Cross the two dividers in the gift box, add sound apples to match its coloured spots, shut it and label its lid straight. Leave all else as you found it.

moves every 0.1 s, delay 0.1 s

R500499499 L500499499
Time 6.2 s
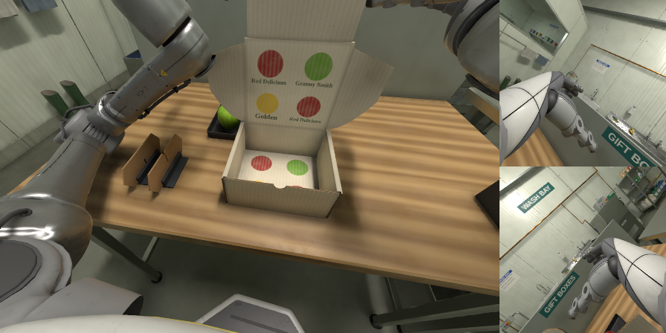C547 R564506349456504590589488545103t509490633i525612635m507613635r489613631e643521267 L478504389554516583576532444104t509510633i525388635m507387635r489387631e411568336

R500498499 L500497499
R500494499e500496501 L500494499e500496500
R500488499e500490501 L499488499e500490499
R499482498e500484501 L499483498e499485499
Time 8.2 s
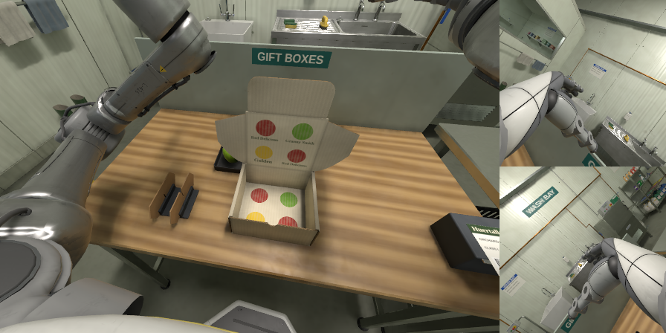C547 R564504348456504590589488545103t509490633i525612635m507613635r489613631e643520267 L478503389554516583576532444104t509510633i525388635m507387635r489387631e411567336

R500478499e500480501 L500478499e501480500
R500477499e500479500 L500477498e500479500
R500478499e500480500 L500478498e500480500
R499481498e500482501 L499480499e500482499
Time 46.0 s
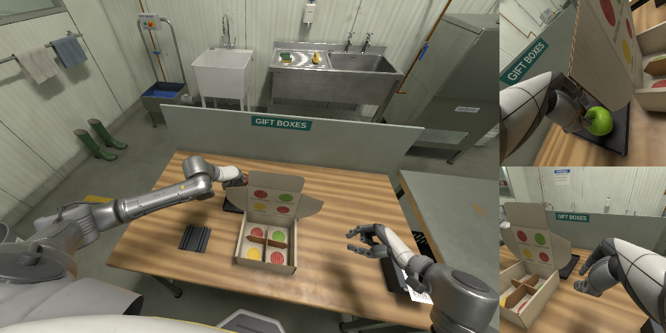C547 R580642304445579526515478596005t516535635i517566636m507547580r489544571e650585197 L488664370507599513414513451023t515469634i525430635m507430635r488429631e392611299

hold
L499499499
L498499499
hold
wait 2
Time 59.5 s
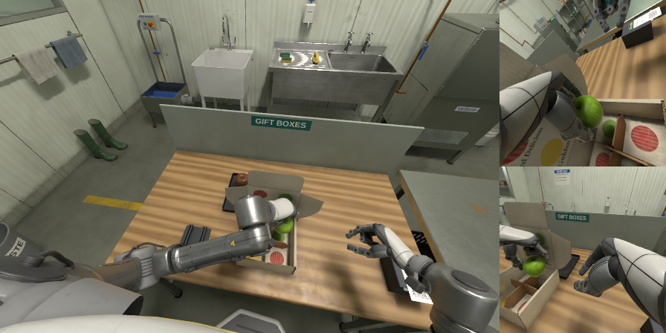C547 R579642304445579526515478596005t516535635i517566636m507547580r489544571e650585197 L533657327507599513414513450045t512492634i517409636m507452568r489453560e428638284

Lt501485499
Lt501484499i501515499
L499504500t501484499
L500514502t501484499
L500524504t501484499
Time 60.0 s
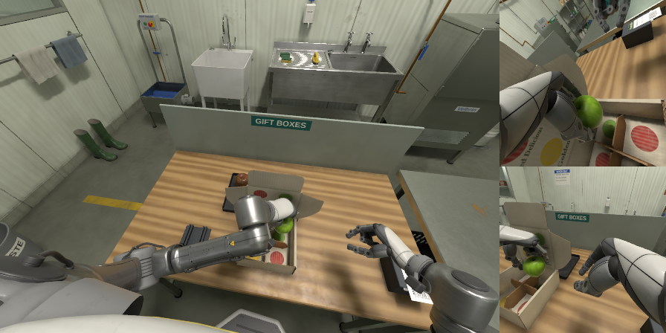C547 R580642304445579526515478596005t516535635i517566636m507547580r489544571e650585197 L533658327508599513414513450045t512492634i516409636m507452568r489453560e428639283

L500529504t501485499i501514499
L500531502t501485499
L499530500t501485499
L499525500t501485499i501515499
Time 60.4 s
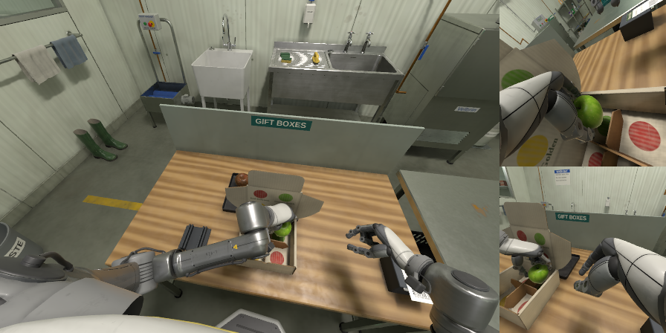C547 R580642304445579526515478596005t516535635i517566636m507547580r489544571e650585197 L533671329507599513414513451045t512492634i517409636m507452568r489453560e427640279

L499519499t501485499
L499514499t501484499
L499512499t501484500
L499508499t501484500
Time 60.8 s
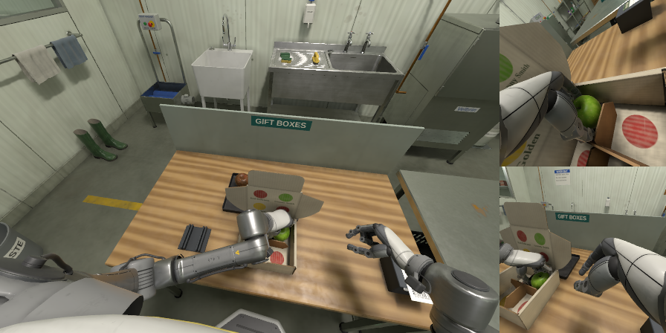C547 R580642304445579526515478596005t516535635i517566636m507547580r489544571e650585197 L533679329508599513414513450045t512492634i517409636m507452568r489453560e427641276

L499504499t501485499
Lt501484499
Lt501484499
Lt501485499
Lt500492500i500507500
L499499500t500499500i500500501
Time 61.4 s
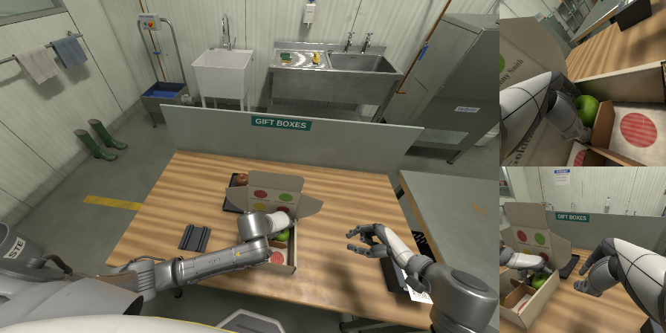C547 R580642304445579526515478596005t516535635i517566636m507547580r489544571e650585197 L533681329508599513414513450046t512492634i517409636m507452568r489453560e428641276

Lt500501500i500499500
hold
L499494499t500501500i500500499
L499485499t500501500i500499500
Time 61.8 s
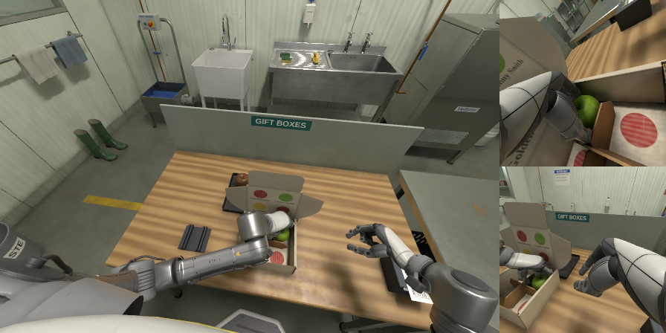C547 R580642304445579526515478596005t516535635i517566636m507547580r489544571e650585197 L533680329508599513414513450049t511494634i517407635m507452568r489453560e427641276

L499477499t499503500i500497500
L499474500t500502500i500496500m500501502r500501502
L496471499499498500500m500501506r500503506
L492467497499495500500i500498500m500502508r500503507
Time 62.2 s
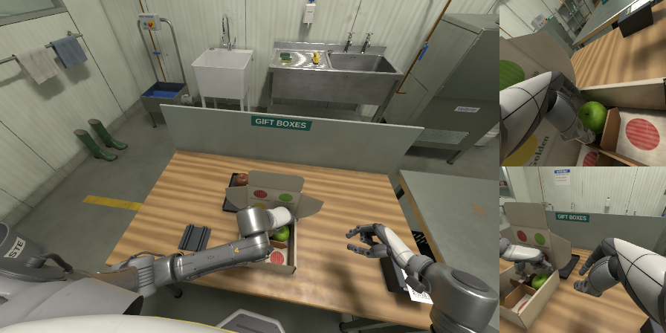C547 R580642304445579526515478596005t516535635i517566636m507547580r489544571e650585197 L533670329508599513415513450052t511496634i517403635m507453571r489454562e427640279

L480471492499492500500m500501508r500502507
L463481487499490500500m500500506r500501505
L449492485498491500500r500500504
L442499487497493500500
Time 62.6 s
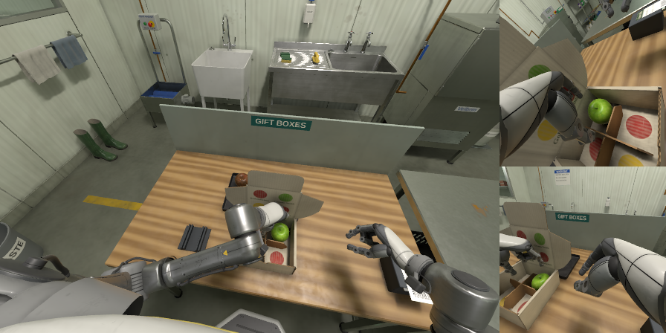C547 R579642304445579526515478596005t516535635i517566636m507547580r489544571e649585197 L520662325507599512422512439052t511496634i517402635m507453579r489457570e419640271

L441502493496494499500
L441502498496496499500
L442499503495498499500
L443496509494499498500e444466500
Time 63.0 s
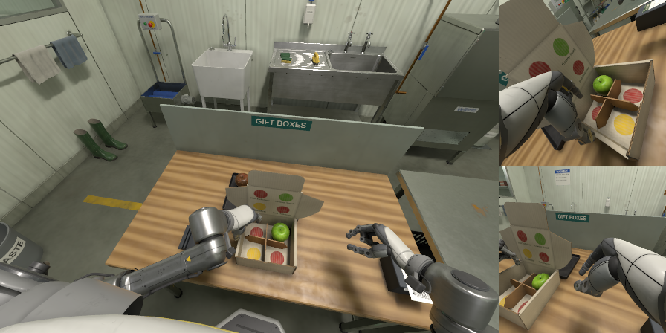C547 R580642305445579526515478596005t516535635i517566636m507547580r489544571e650585197 L496662323508599506426510434052t511496634i517402635m507453580r489456571e398633263

L444493516494501497500
L445491521493502497500
L450489527492504497500
L456487535492505497500
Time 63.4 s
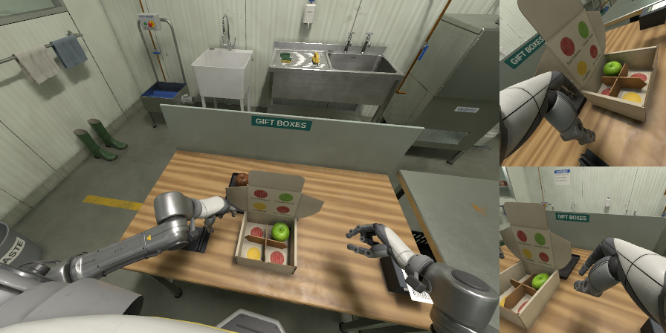C547 R580642305445579526515478596005t516535635i517566636m507547580r489544571e650585197 L474659332512599496424507436052t511496634i517402635m507453580r489456571e376613268

L468488542492506496500
L486491549492508496500
L507496550494509496500
L526501545496509497500
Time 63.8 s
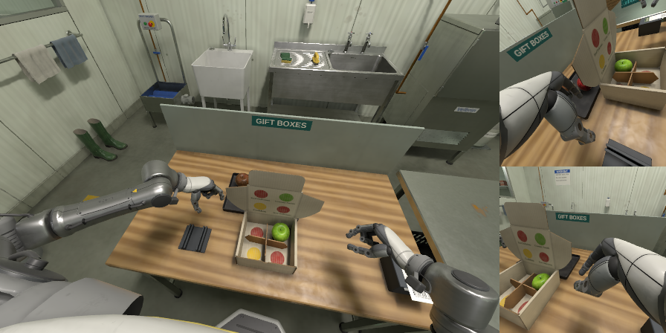C547 R580642305445580526515478596005t516535635i517566636m507547580r489544571e651585197 L468655351517597484417505444052t511496634i517402635m507453580r489456571e373596288

L540506537498508497500
L546508531499508498500
L548509527500507499500
L549509526501506499500
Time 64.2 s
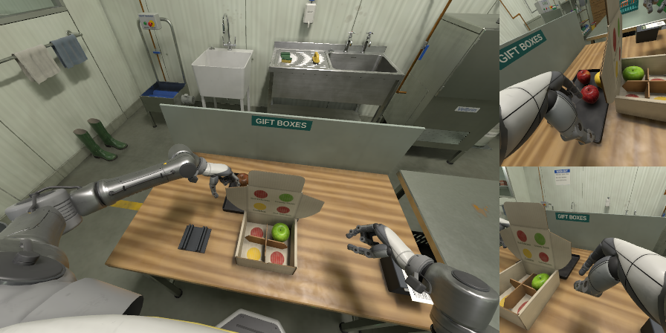C547 R580642304445580526515478596005t516535635i517566636m507547580r489544571e650585197 L485659365517596479412506454052t511496634i517402635m507453580r489456571e390602306

L548510524501506499500
L546510521501505499500
L539509517502504499500
L530506512502503499500
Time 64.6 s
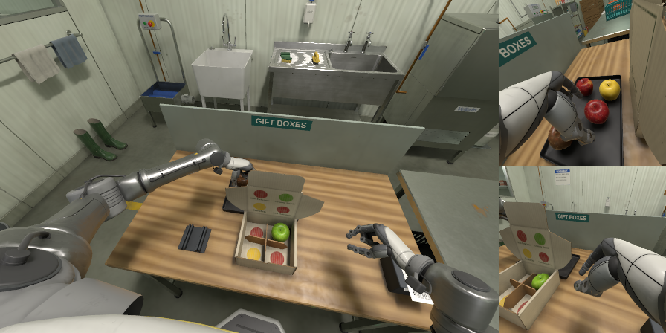C547 R580642304445579526515478596005t516535635i517566636m507547580r489544571e650585196 L504663374517596478408508461052t511496634i517402635m507453580r489456571e409606317

L518503507501502499500
L507501502
hold
hold
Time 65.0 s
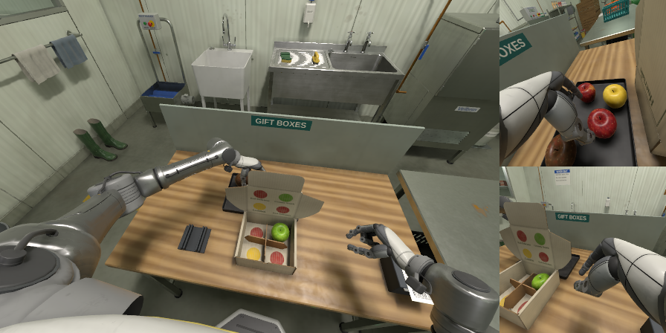C547 R580642304445579526515478596005t516535635i517566636m507547580r489544571e650585196 L509664376517596479408508463052t511496634i517402635m507453580r489456571e414606319

hold
hold
L499502498500503500500t500501500i500498500
L499504497500507500500t499504500i499495500
L500507496501511500500
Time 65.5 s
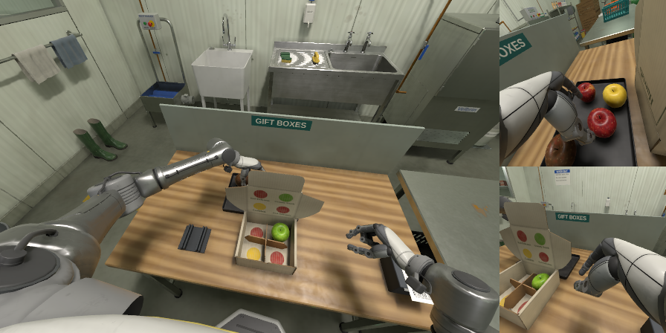C547 R580642304445579526515478596005t516535635i517566636m507547580r489544571e650585196 L509665376517596478407508465053t511496634i517401636m507453580r489456571e415606320

L500509495501513500500i500498500
L500512494500513500500
L501514493500512500500
L501519492500508500500
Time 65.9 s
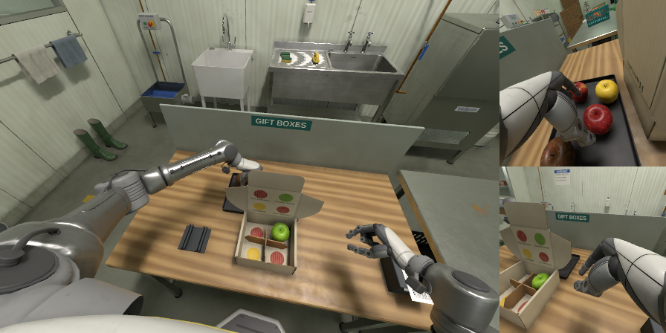C547 R580642304445579526515478596005t516535635i517566636m507547580r489544571e650585196 L509670374513596476402509483058t510500634i516398636m507453580r489456571e420606322

L502522492
L501522494
L501518495
L500510496
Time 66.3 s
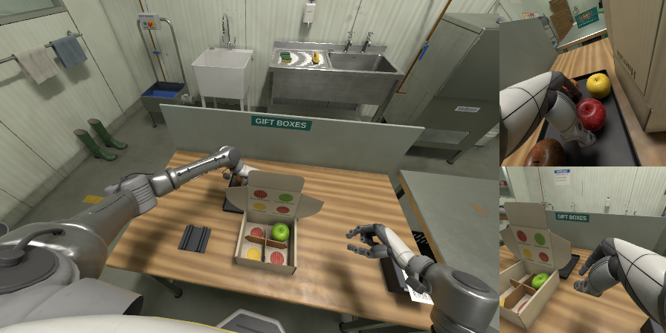C547 R580642304445579526515478596005t516535635i517566636m507547580r489544571e650585196 L510679371512596475401509488058t510500634i516398636m507453580r489456571e424610320

L499503498
hold
Lm500500501
Lt500498500i500501500
Lt501495500i500504500
Li500504500
Lt501495500i500504500
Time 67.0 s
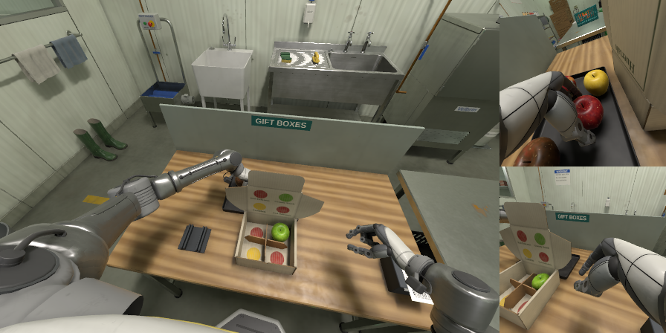C547 R580642304445579526515478596005t516535635i517566636m507547580r489544571e650585196 L510680371511596476401509487056t511498634i516400636m507453580r489456571e424610320

Lt501495500i500504500
Lt501495500i500505500
Lt501495500i500504500
Lt500500501i500505500
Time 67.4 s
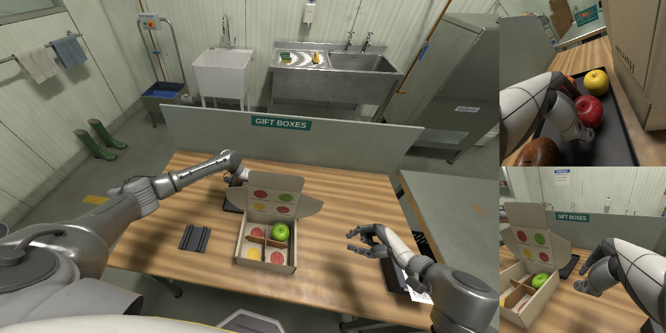C547 R580642304445579526515478596005t516535635i517566636m507547580r489544571e650585196 L510680371511596476401509487046t512492634i516407636m507453580r489456571e424610320

Lt500501500i500505500
Lt500497500i500502500
Lt501490500i501506500m500500498r500500498
Lt501484499i501511499m500500496r500500497
L499498499t501484499i501513499r500500497
L500490499t501484499i501514499m500500497r500500497
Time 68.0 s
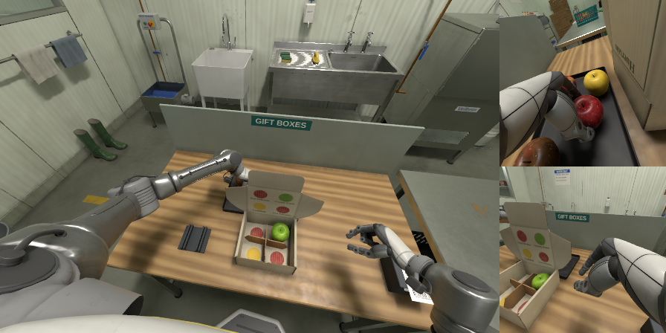C547 R580642304445579526515478596005t516535635i517566636m507547580r489544571e650585196 L510680371511596476401509487043t512490634i517409635m507453578r489456569e424610320

L499480499499500500500t501485499i501515499m500500497r500500497
L494475499496498502500t501485499m500500497r500500497
L487475499492495504500t501485499m500500497r500499497
L472476497489493505500t501485499m500500497r500499497
